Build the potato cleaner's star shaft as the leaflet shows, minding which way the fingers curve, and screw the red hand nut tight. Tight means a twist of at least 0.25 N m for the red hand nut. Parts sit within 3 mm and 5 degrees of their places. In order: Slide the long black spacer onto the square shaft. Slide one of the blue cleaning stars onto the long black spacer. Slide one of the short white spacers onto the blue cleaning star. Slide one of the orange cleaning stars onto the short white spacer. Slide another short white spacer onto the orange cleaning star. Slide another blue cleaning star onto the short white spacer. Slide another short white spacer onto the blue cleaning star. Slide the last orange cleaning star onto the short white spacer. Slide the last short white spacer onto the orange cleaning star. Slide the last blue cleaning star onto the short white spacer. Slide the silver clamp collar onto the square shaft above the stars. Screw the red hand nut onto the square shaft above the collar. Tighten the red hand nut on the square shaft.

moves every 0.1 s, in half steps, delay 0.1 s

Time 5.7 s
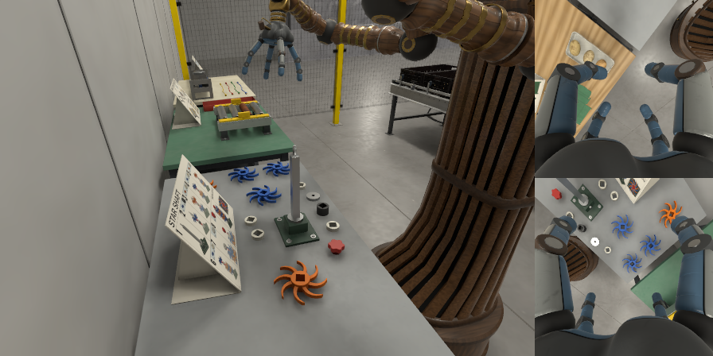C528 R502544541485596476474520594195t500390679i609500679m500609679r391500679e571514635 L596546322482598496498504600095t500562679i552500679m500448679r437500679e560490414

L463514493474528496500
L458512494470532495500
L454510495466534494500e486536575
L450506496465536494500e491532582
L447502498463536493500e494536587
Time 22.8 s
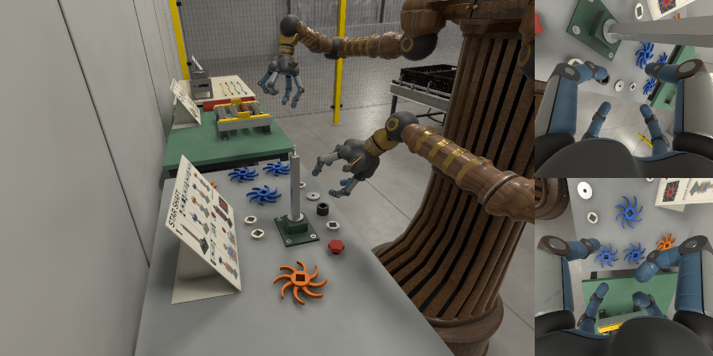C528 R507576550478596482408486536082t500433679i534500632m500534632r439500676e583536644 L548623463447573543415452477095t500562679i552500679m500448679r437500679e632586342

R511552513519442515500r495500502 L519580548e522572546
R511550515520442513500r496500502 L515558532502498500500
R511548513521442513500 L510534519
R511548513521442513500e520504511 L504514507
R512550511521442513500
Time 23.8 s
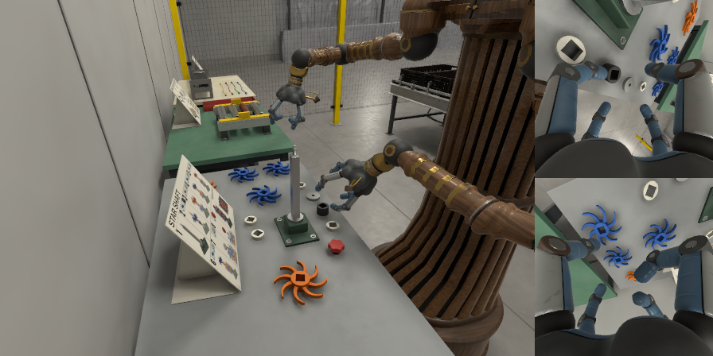C528 R511604558469595491437472427082t500433679i534500632m500534632r432500679e594540649 L551639474445572543417451475095t500562679i552500679m500448679r437500679e636598350

R511550513525442508500
R513552513524444510500
R513552513524444510500e505484503
R513554515527444508500e498478501
R513556515527444507500e492480498
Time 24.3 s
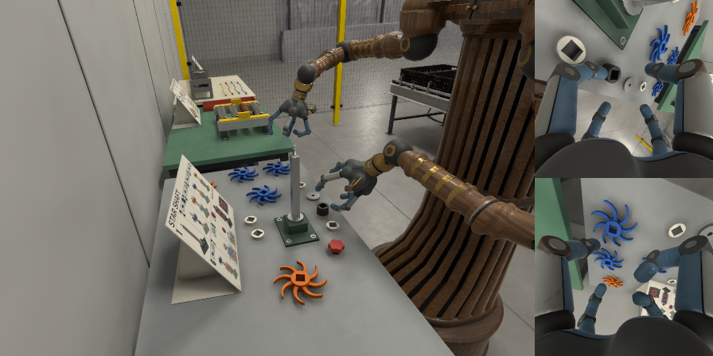C528 R513619563465593495488490401082t500433679i534500632m500534632r432500679e597536651 L551639474445572543417451475095t500562679i552500679m500448679r437500679e636598350

R513558515527444507500e492484498
R513560515527444507500e488482497
R514564518529444507500
R514564518527448507500
R513562515524454504500
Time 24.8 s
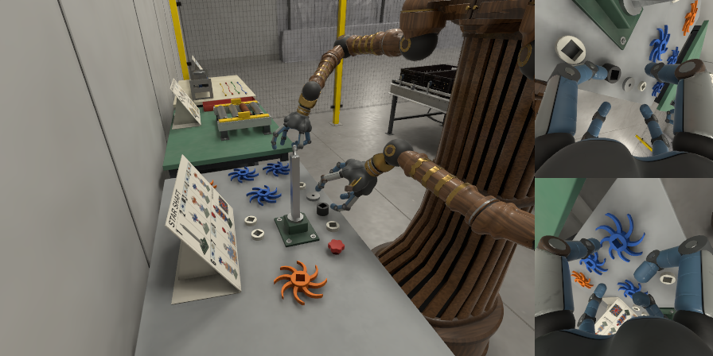C528 R516637568460592499541517410082t500433679i534500632m500534632r432500679e594532650 L551639474445572543417451475095t500562679i552500679m500448679r437500679e636598350

R511554515520464503500
R509542513514476503500
R509526506508486502500
R505510503
hold
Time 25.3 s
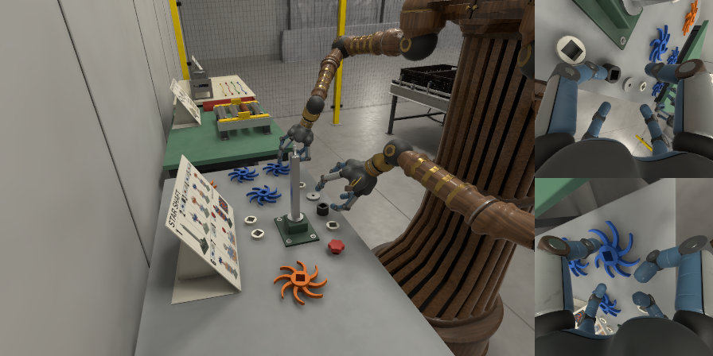C528 R518649571458591501562529427082t500433679i534500632m500534632r432500679e592533649 L551639474445572543417451475095t500562679i552500679m500448679r437500679e636598350

hold
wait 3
R500496498
hold
hold
hold
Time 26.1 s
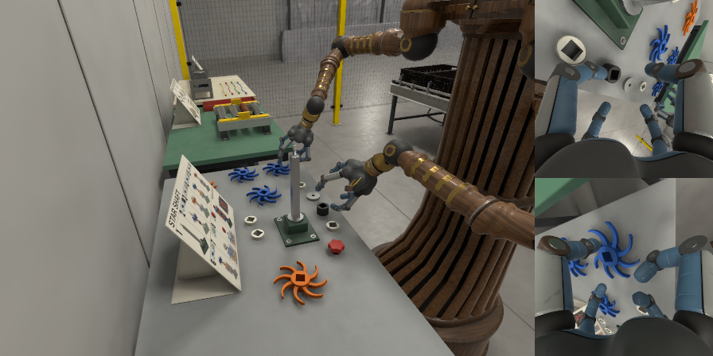C528 R518649571458591501561529427082t500433679i534500632m500534632r432500679e592533649 L551639474445572543417451475095t500562679i552500679m500448679r437500679e636598350

R502498499 L490512506500500502500
L478526513
L471534520
L468536521e483520527
L473534520501500502500e487522528
L479530518e489518522
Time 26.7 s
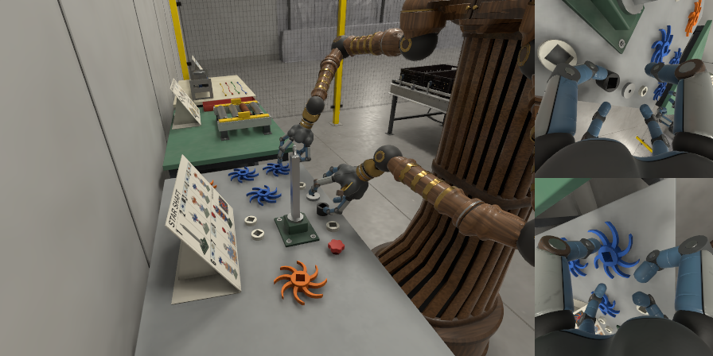C528 R518649571458591501561529427082t500433679i534500632m500534632r432500679e592533649 L544647478445571543417450475095t500562679i552500679m500448679r437500679e631602356

L485524513e489512518
L487518509e492510517
L495510505e496506509
L500502502e497502503
Le498500501
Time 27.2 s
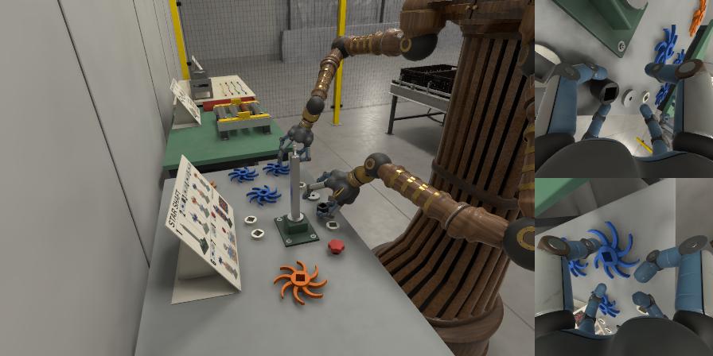C528 R518649571458591501561529427082t500433679i534500632m500534632r432500679e592533649 L540653482444571543417450475095t500562679i552500679m500448679r437500679e629604360

hold
hold
hold
L500496498
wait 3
Li491500501m500509501
hold
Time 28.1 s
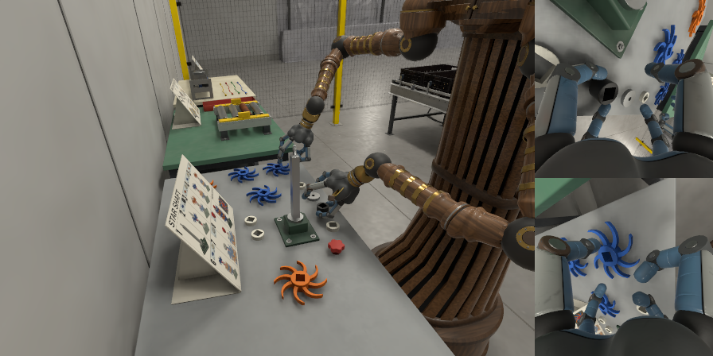C528 R518649571458591501561529427082t500433679i534500632m500534632r432500679e592533649 L540652482444571543417450475094t500562679i552500679m500448679r437500679e629604360

Li491500500m500509500
Li491500499m500509499
Li489500498m500511498
Li489499499m501511499
Li489496498m504511498
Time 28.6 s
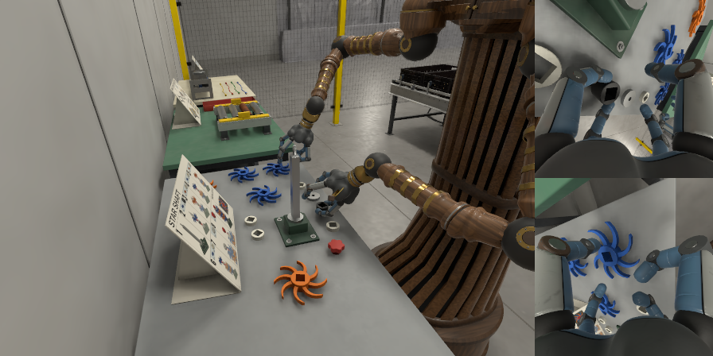C528 R518649571458591501561529427082t500433679i534500632m500534632r432500679e592533649 L540652481444571543417450475083t500562679i541503680m497459680r437500679e629604360

Li487493497m507513497
Li486490495m511514495
Li485488494m512514494
hold
hold
